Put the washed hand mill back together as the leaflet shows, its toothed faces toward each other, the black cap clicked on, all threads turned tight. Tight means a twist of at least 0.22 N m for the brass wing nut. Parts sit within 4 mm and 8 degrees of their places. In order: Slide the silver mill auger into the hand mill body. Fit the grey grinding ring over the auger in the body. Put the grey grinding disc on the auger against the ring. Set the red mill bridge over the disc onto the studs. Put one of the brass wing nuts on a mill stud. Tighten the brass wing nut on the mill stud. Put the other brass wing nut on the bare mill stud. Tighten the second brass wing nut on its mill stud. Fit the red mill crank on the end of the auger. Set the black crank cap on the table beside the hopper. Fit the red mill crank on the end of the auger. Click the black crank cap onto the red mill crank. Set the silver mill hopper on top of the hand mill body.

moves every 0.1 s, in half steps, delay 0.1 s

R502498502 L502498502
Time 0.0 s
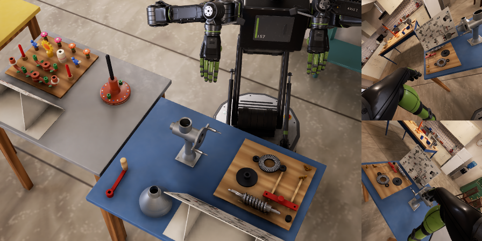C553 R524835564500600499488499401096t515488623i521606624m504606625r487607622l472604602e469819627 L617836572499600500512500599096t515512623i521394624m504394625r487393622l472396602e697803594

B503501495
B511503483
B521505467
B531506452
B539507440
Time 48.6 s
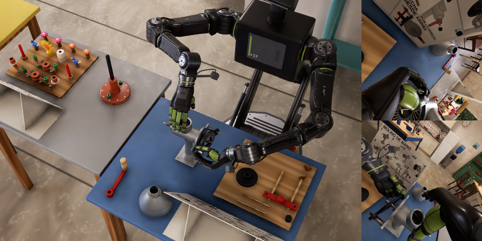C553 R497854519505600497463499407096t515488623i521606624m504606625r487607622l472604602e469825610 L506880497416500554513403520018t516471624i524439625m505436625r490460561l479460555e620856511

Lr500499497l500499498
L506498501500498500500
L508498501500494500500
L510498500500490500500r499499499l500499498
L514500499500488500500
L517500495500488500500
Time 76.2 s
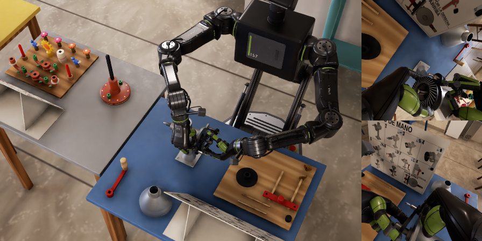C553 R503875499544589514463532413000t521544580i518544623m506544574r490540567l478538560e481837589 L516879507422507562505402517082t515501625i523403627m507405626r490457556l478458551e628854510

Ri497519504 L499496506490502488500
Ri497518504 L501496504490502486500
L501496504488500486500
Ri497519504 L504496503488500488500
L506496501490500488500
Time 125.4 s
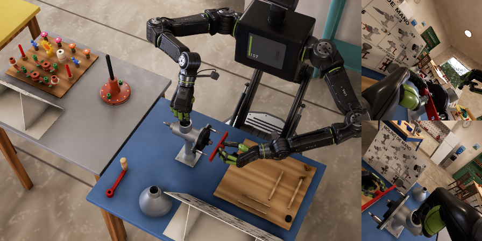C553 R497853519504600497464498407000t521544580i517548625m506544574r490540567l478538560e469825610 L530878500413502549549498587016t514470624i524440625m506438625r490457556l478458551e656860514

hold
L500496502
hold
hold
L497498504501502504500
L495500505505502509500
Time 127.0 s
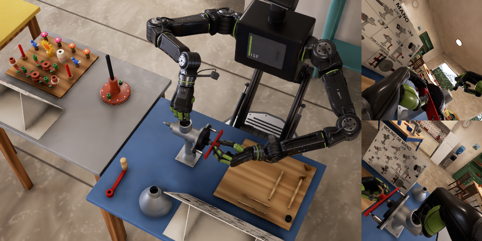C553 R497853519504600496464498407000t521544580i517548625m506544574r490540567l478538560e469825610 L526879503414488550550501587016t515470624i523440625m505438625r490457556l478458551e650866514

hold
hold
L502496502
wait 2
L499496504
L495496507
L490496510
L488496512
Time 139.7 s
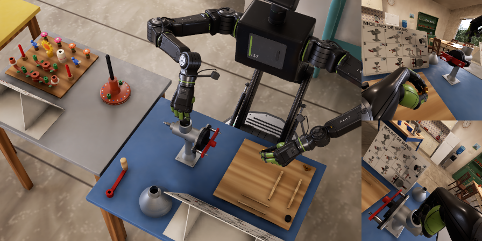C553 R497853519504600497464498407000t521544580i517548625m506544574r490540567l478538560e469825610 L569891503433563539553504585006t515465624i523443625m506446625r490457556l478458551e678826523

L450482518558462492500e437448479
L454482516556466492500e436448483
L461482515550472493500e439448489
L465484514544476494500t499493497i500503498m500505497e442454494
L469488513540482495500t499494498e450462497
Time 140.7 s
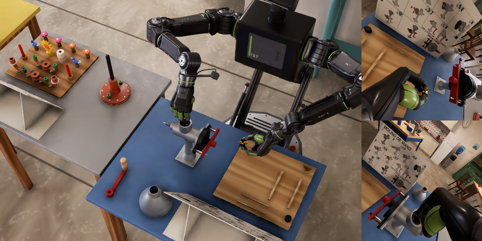C553 R497853519504600497464498407000t521544580i517548625m506544574r490540567l478538560e469825610 L550883508420539546512435575007t514466623i524443624m506446625r490457556l478458551e657810518

L467486514559482490500
L463486514567482490500t499492498i499503499m500505497
L463488516569484490500t500490498m500506497
L467488516567488488500t500490497i499504499
L471490515567490488500
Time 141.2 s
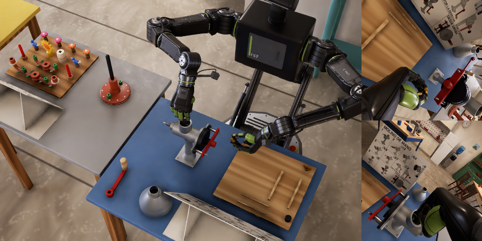C553 R497853519504600496464498407000t521544580i517548625m506544574r490540567l478538560e469825610 L541880511415521548495405532006t514466624i523443624m506446625r490457556l478458551e653823513

L476492512565492489500e466564484
L480496511561496490500m499507497e470582485
L486498508546498492500e475570490
L491498505531498495500e484542497
Le490522498
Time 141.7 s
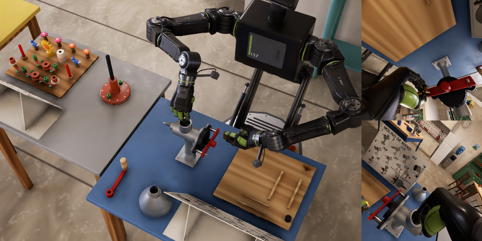C553 R497853519504600496464498407000t521544580i517548625m506544574r490540567l478538560e469824611 L535878514413502549484404477006t515465624i523443625m506446625r490457556l478458551e645839509

L499496504504500501500t499495499i500502499m500504498
hold
hold
hold
hold
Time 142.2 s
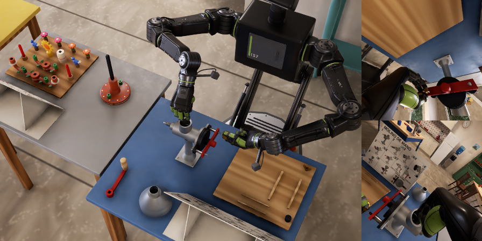C553 R497853519504600496464498407000t521544580i517548625m506544574r490540567l478538560e469825610 L534878514413499549484406470007t514466624i524443624m506446625r490457556l478458551e644841509

L502500500
hold
hold
hold
L497500504
Re500502498 L495504505500500502500e494518499
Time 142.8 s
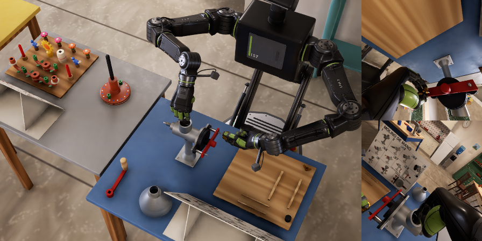C553 R497853519504600496464498407000t521544580i517548625m506544574r490540567l478538560e469825610 L534879514413499549484406470007t514466624i524443624m506446625r490457556l478458551e644841509

L490504508502502502500e488522498
L488504508e488520500
L490500508
L495496505
L495498505t500492497i499502499m500505497
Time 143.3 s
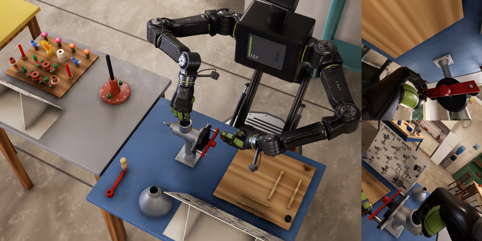C553 R497853519504600496464498407000t521544580i517548625m506544574r490540567l478538560e469825610 L532880515413498549485406470007t515466624i524443624m506446625r490457556l478458551e642845509

Lt500491497i499503499
Lt500489497m499506497
Lt500490497i499504499
hold
L497498504
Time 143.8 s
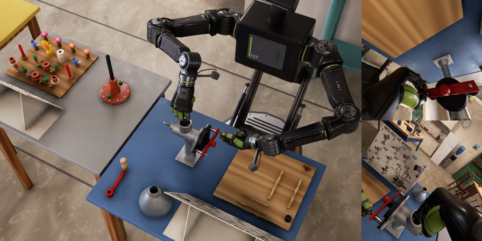C553 R497853519504600496464498407000t521544580i517548625m506544574r490540567l478538560e469825610 L532880515413498549485406470006t515465624i523443624m506446624r490457556l478458551e642845509

hold
L499498504
L499500504
L499500506
hold
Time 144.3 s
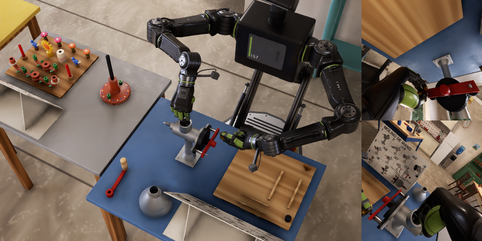C553 R497853519504600496464498407000t521544580i517548625m506544574r490540567l478538560e469825610 L532880515413498549485406469006t515465624i523443624m505446624r490457556l478458551e642845509

L501498506
L501496506
L499494506
hold
L498494502
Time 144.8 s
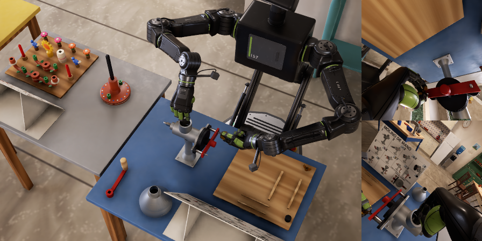C553 R497853519504600497464498407000t521544580i517548625m506544574r490540567l478538560e469825610 L532880516413498549485406469006t515465624i523443624m505446624r490457556l478458551e643845509

hold
L500500500
L500502500t499493498m501505499
L500500502t499495499i500503499m501503499
Lt499494498m500504498
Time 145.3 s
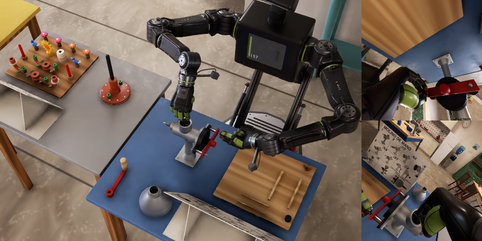C553 R497853519504600496464498407000t521544580i517548625m506544574r490540567l478538560e469825610 L532880516413498550485406469006t515465624i523443624m506446625r490457556l478458551e642845509

L497500504t500491498i499503499
Lt499493498i499501499
L500498502t500493498i499502499
Lt500491497
Lt500489497i499504499m500505498
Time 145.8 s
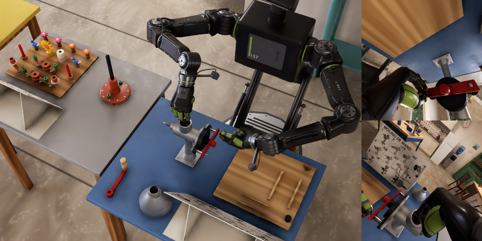C553 R497853519504600496464498407000t521544580i517548625m506544574r490540567l478538560e469825610 L531880516413498549485406469007t514466624i523443624m506446624r490457556l478458551e642845509

L497498504t500494498i500502499m500504498
L495498505498500502500t500493498i500503499
L493498507493500505500t500491497m500505498
L493498507486500510500t500492497m500504498
L493498503473500514500t500493498i499501500m500503499
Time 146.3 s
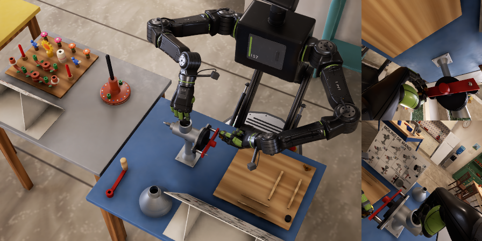C553 R497853519504600496464498407000t521544580i517548625m506544574r490540567l478538560e469825610 L531880516413498550486405471006t514466624i524444624m506446624r490457556l478458551e642845509

L496498501464500520500m500504499
L496498499459498523500t500491497i499502499
L496498499457498525500t500489497i500504498m500504498
L496496499455498526500
L496496499455498526500m500504498e522492504
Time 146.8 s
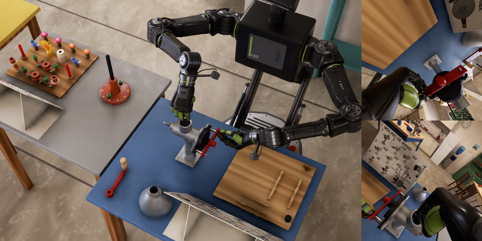C553 R497853519504600496464498407000t521544580i517548625m506544574r490540567l478538560e470825610 L530880517414498550506400507006t515466624i523444624m506447624r490457556l478458551e649845510

L496496497455500525500
L496494497455500525500
L496494497457498525500
L496494497459498523500
L496492497468498519500
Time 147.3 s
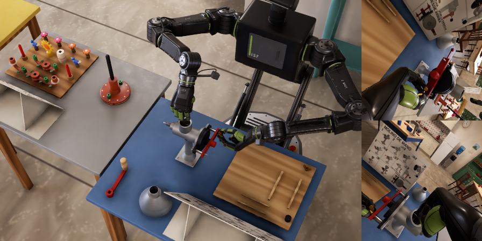C553 R497853519504600496464498407000t521544580i517548625m506544574r490540567l478538560e469825610 L530879517414499551526412541006t515466624i524444624m506447624r490457556l478458551e652844510

L496492499479498513500
hold
L496492499495500503500
Le496494499
Lt499488496
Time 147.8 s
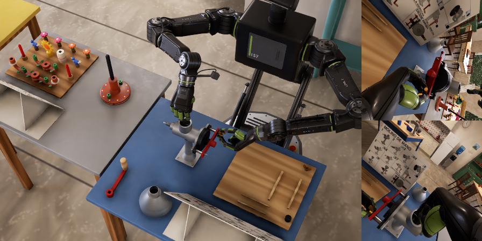C553 R497853519504600497464498407000t521544580i517548625m506544574r490540567l478538560e469825610 L530879517414499551533423555006t515466624i524444624m506447624r490457556l478458551e653841510

hold
Lt499491498i499502500m500503499
Lt500497499i500501500m500501500
Lt500501500i500499500m500499500
Lt500503500i500497500m500497500
Lt500505500i500495500m500494500
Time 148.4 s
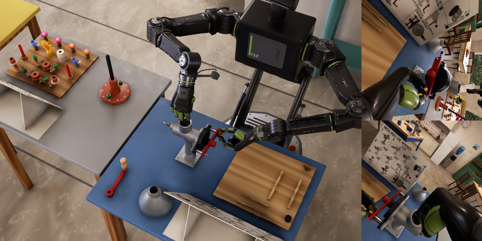C553 R497853519504600496464498407000t521544580i517548625m506544574r490540567l478538560e469825610 L530879517414499551533423555008t515467624i524443624m506446624r490457556l478458551e653841510

L498494500t500512500i500488501m500486500r500502504l500501504
Lt500509500i500489501m501483500r500501504l500501503
Lt500505500i500492501r500502507l501502505
Lm500495501r500500504l500500503
Li500498500m500501501r500500503l500499503
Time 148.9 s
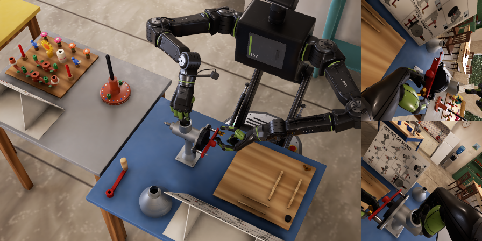C553 R497853519504600496464498407000t521544580i517548625m506544574r490540567l478538560e469825610 L529879516414499551534424555034t515478624i524430625m506427624r490459562l478460555e653840510

Lr500500502l500500502
Lr500500502
Lr500500502
Lr500500502l501500501
Lr500501501
Lr500501501
Ll500501501
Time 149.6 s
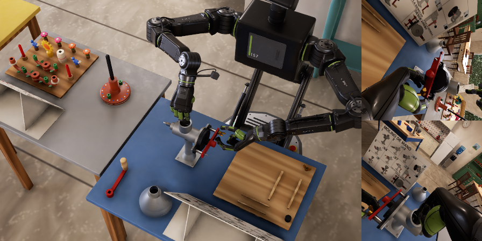C553 R497853519504600496464498407000t521544580i517548625m506544574r490540567l478538560e469825610 L529879516414499551534424555034t515478624i524429625m506429625r490460566l479460559e653840510

hold
hold
L501496504
hold
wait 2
L506514501508502499500
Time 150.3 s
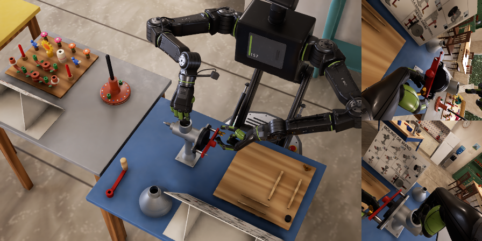C553 R497853519504600496464498407000t521544580i517548625m506544574r490540567l478538560e469825610 L530878517414499551534424555034t515478624i524429625m506429625r490460566l478461559e653840510

L510530500516504501500
L509536504520506502500
L505530507520506502500
L497528504518506501500
L491528496518506501500
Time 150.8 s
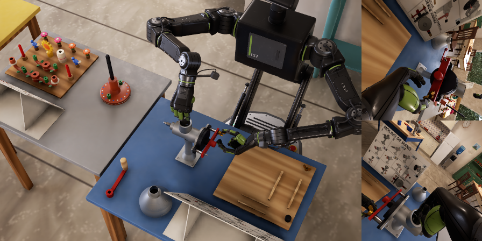C553 R497853519504600496464498407000t521544580i517548625m506544574r490540567l478538560e469825610 L531885517416492553536417543036t515479624i524429625m506429625r490460566l478461559e655854512

L486522487520506502500t499496500
L483512479518506501500t500494500
L484498477510504500500
L486484477504500501500t503493499
L491472482t504494499
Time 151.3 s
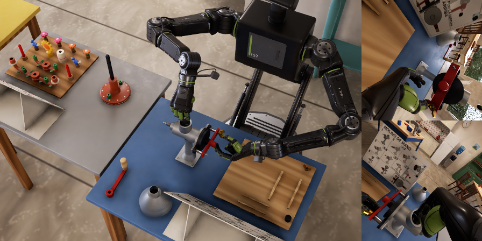C553 R497853519504600496464498407000t521544580i517548625m506544574r490540567l478538560e469825610 L528889513419483556538412528035t511479625i524429625m506429625r490460566l478461559e650865513

L495466491t505496499
L499464504t505500500
L505468515t505503501
L512476524t504506501
L515486529t502507502
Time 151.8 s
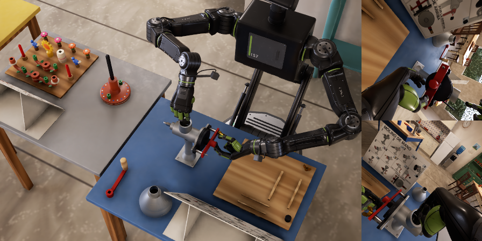C553 R497853519504600497464498407000t521544580i517548625m506544574r490540567l478538560e469825610 L527883512418482555538412528027t516471623i524429625m506429625r490460566l478461559e650861512

L515500531t499508502
L514510527t497507501
L510520522t495506500e506502501
L508528514t494504500
L502530502t494501500
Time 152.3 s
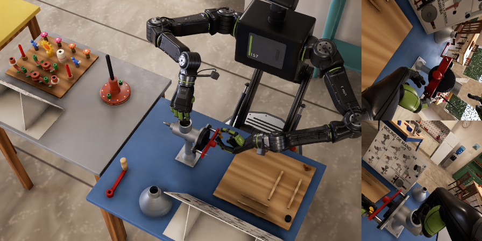C553 R497853519504600496464498407000t521544580i517548625m506544574r490540567l478538560e469825610 L530883518419482555538412528036t520480625i524429625m506429625r490460566l478461559e654860513

L495528491t494498500
L491522482t495495499
L486514477t496493499
L484502475t499492499
L486488473t502491499
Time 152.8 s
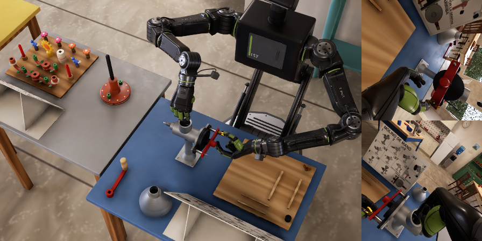C553 R497853519504600496464498407000t521544580i517548625m506544574r490540567l478538560e469825610 L529890516419482556538412528040t511484625i524429625m506429625r490460566l478461559e652865513

L490476478t504492499
L493468484t506493500
L498464498500500500500t508496500
L503464509t508501501
L509470520t507504501
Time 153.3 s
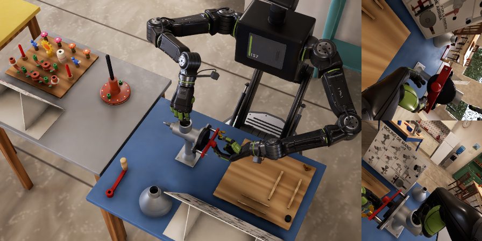C553 R497853519504600497464498407000t521544580i517548625m506544574r490540567l478538560e469825610 L527884511419482556538412528026t513470623i524429625m506429625r490460566l478461559e650862512

L514480527t504507501
L515494531t501508501
L515506529t498508501
L512518524t496507501
L509526518t495506501
